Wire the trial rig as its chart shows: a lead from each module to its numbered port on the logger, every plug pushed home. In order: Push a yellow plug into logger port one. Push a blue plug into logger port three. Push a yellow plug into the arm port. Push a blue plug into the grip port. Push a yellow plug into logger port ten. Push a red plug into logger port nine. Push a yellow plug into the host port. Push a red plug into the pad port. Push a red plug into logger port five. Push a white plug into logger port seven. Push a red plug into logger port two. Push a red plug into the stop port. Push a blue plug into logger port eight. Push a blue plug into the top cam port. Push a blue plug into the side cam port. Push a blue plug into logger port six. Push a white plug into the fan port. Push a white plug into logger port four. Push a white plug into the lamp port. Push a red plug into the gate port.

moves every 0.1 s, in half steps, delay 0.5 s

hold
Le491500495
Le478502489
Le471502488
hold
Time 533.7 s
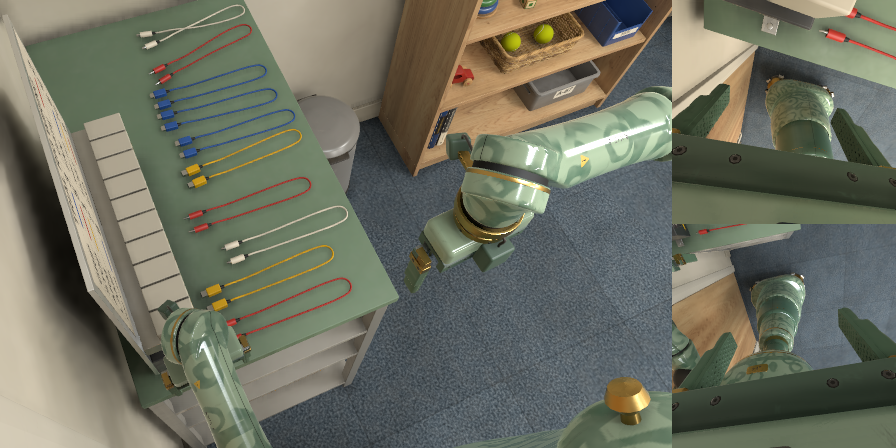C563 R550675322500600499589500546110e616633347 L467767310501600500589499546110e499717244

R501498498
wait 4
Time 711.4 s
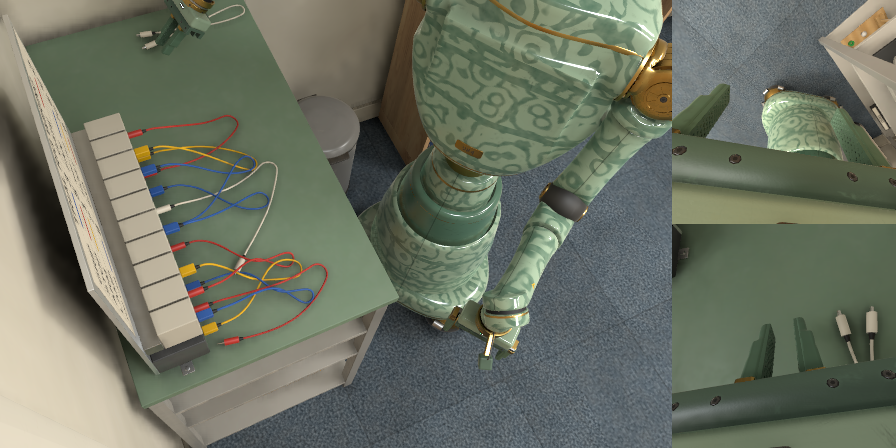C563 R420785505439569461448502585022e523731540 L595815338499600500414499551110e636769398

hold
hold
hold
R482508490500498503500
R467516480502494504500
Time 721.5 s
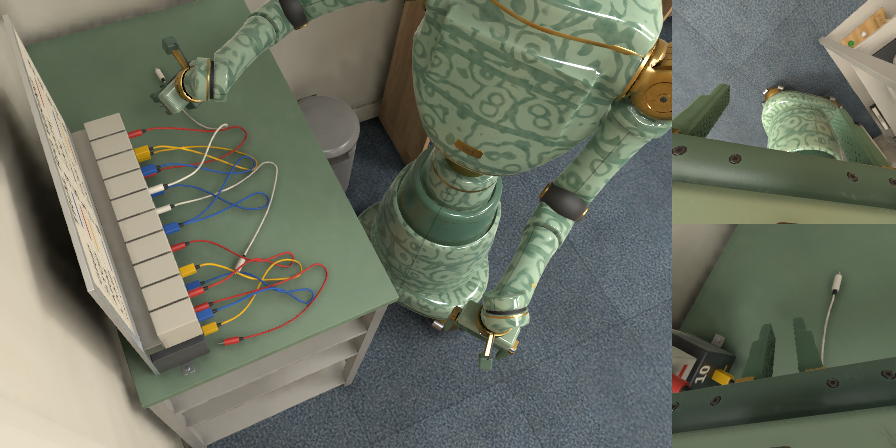C563 R426774462442570540559502581022e497747500 L595815338499600500414499551110e636769398

R499520536500518500500
R500506513
hold
hold
R500500500
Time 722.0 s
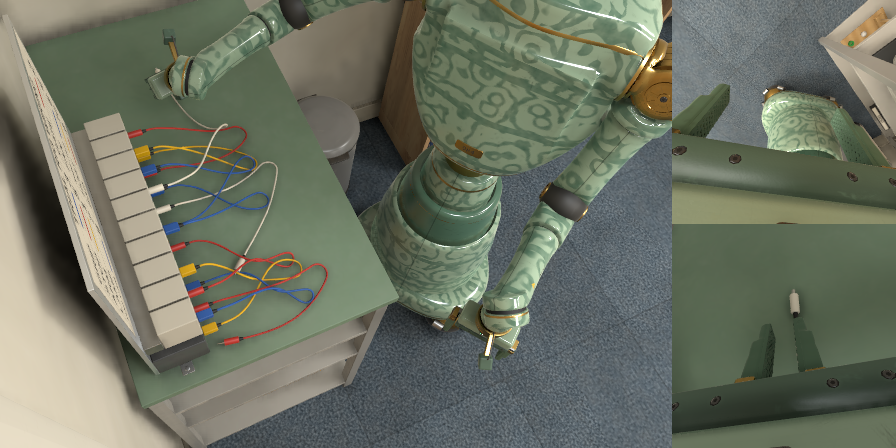C563 R423786482458571557582503557022e498748501 L595815338500600500414499551110e636769398

R499502502
R492514512
R486530522500498500500
R485534524
R486528520
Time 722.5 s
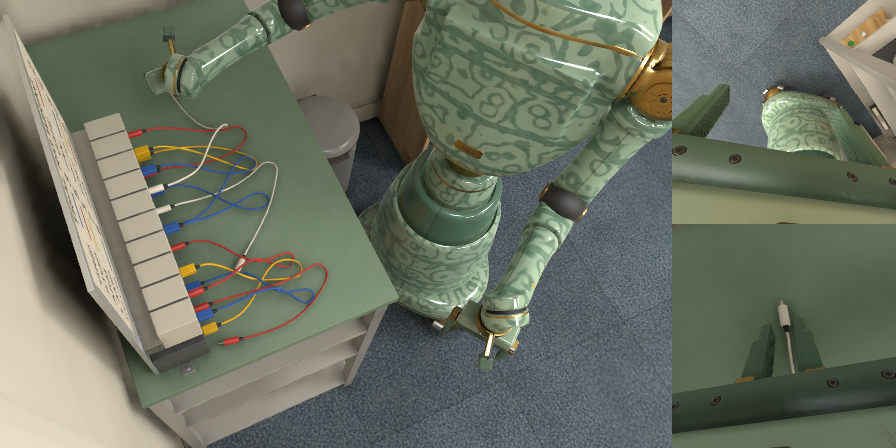C563 R423788485461571559585503553022e498748501 L595815338499600500414499551110e636769398

R490522515
R492516512
R496510507
hold
hold
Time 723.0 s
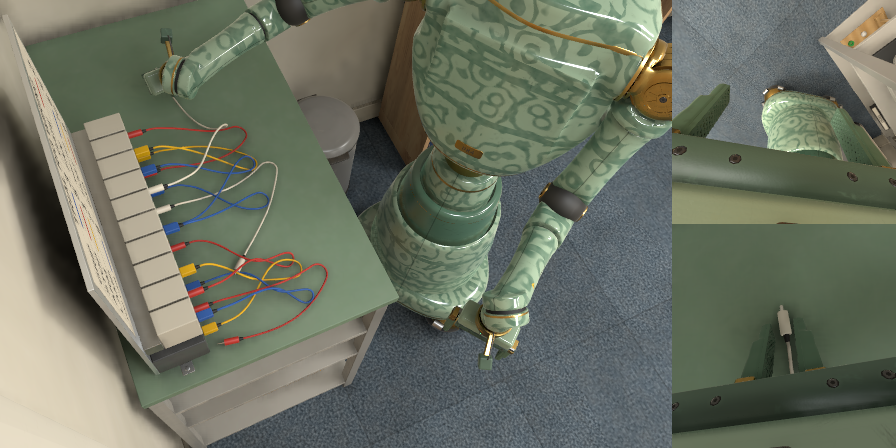C563 R419794489461571559585502553022e497747502 L595815338500600500414499551110e636769398

R502498501500498500478
hold
R500500500500500500500
hold
hold
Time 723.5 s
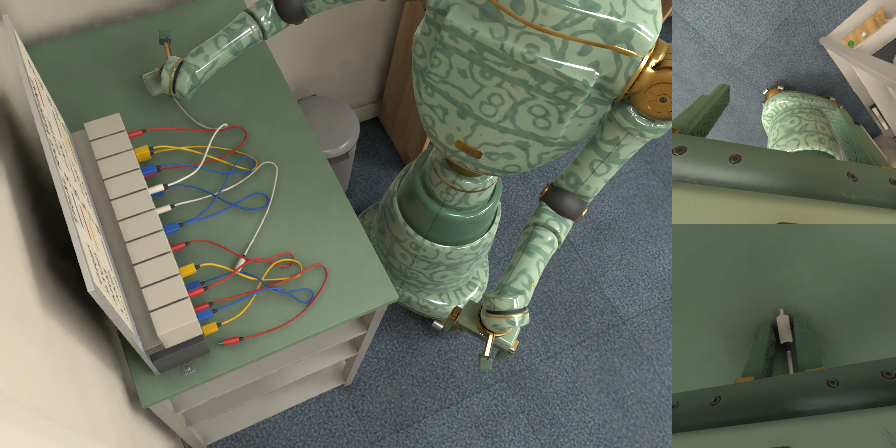C563 R418797491461571559585503553022e496746502 L595815338500600500414499551110e636769398

hold
R506474492
R511446481500498500500
R514424465500492500500e503498505
R516416450500484500500
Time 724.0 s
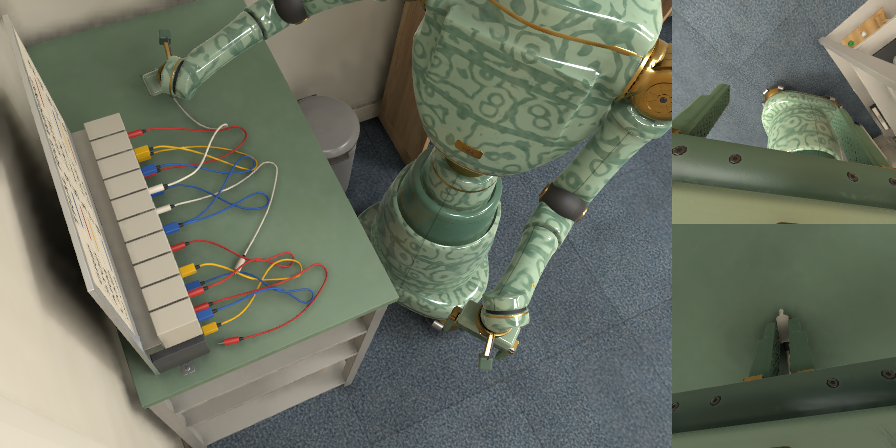C563 R418797491461571559584502554012e496746502 L595815338500600500414499551110e636769398

R519420435500478500500
R522434422500474500500
R524446407501470498500e498512472
R526456399501466498500e495508469
R528462396500464500500e494508466
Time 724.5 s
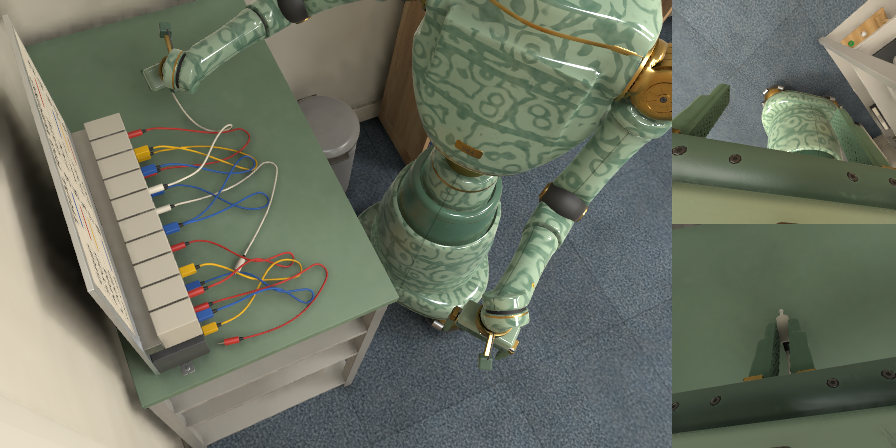C563 R421783484457571555581503559012e497746503 L595815338500600500414499551110e636768398

R531464395500464500500e494508464
R530462397500464500500
R530464394500464500500
R530472391500462500500
R530480391499462502500e484494460
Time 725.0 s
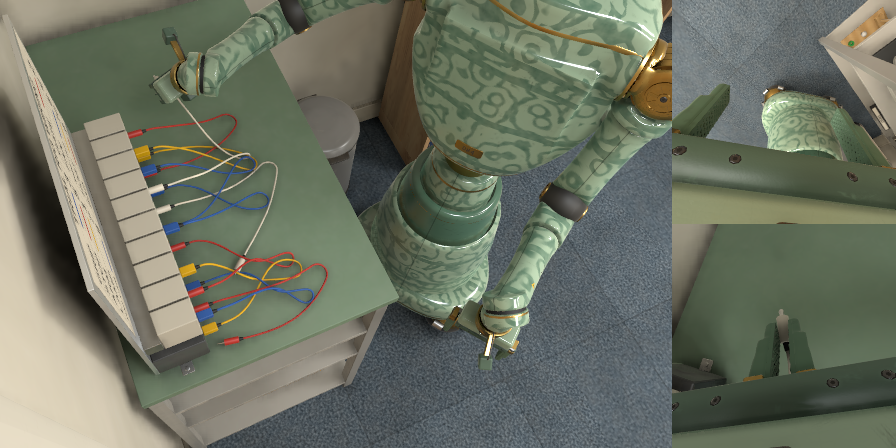C563 R428769460443571542561502579012e497749496 L595815338500600500414499551110e636768398

R528488393499462502500e481488463
R528494393500462500500e483486462
R531500390498462499500e482486459
R531500390498462499500
R530500391500462500500
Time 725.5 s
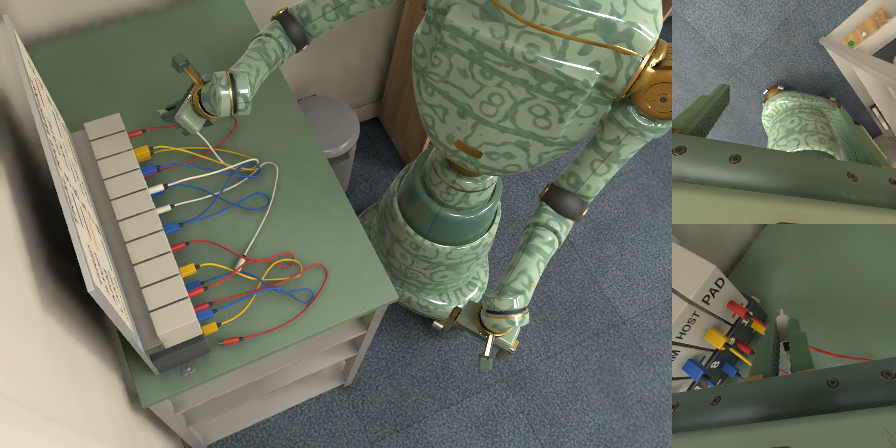C563 R437761430431570519529502596012e495750484 L595815338500600500414499551110e636769398

R531498390500462500500
R532500391498460499500
R531500393498462499500
R527502407497466500500
R522506424497472500500e493484471
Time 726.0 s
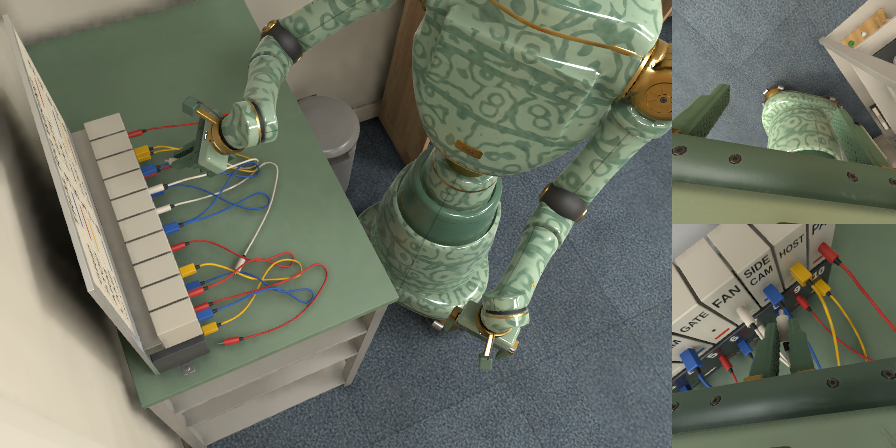C563 R444761404429570499499501600012e491747472 L595815338500600500414499551110e636769398

R518516445500478500500
R514528459500484500500
R509546471498490499500
R506560481498494499500
R505578488499494502500
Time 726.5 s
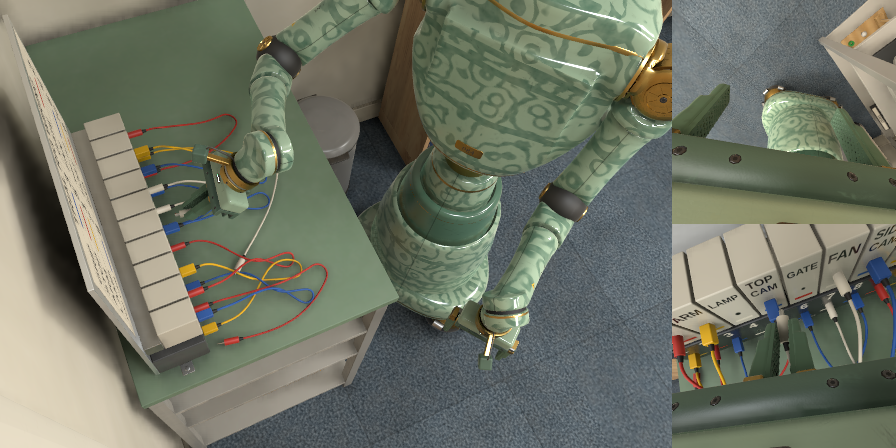C563 R451762379432570477469501595012e490744461 L595815338500600500414499551110e636769398

R503590490
R502576491500496500500
R501554493
R490534494
R484522494
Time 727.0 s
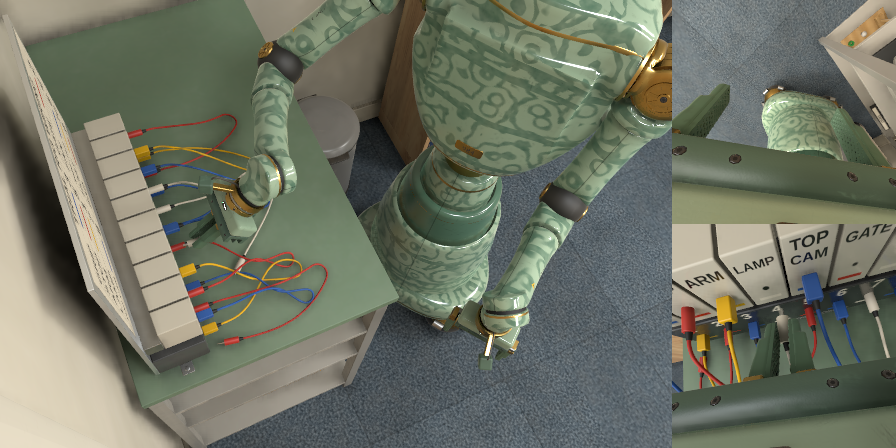C563 R454775371435570471461501592012e492745459 L595815338500600500414499551110e636769398

R488510495
R496502499
Re493494502
hold
R500500500
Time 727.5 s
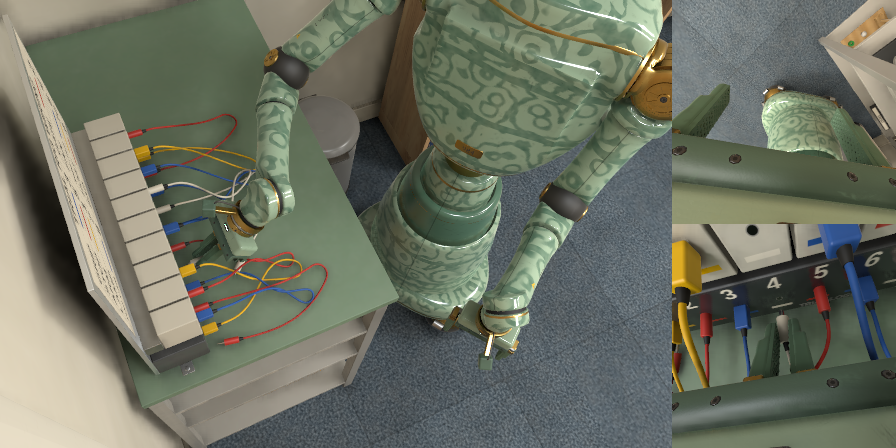C563 R452788369435570470459501591012e494747457 L595815338500600500414499551110e636769398

hold
hold
hold
hold
hold
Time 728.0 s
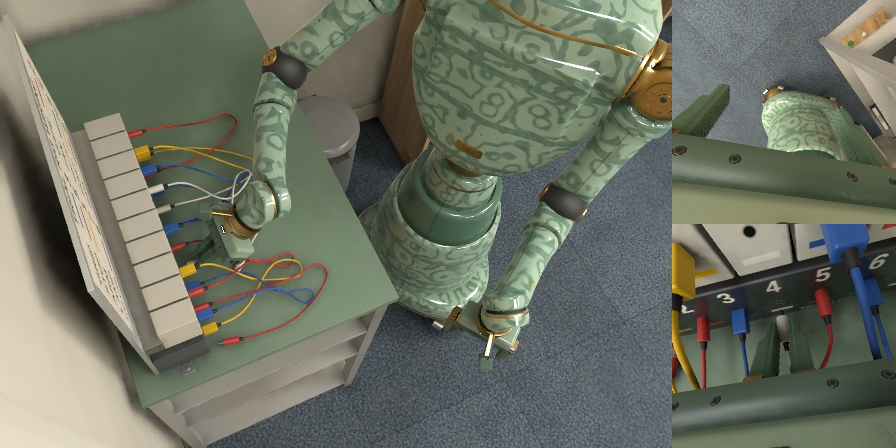C563 R451789368435570470459502591012e494746457 L595815338500600500414499551110e636769398

R496500499
R490500497499500502500
R484498494
R484498494
R485498493
R482500493
R478500492
R477500491
R478500492499500502500
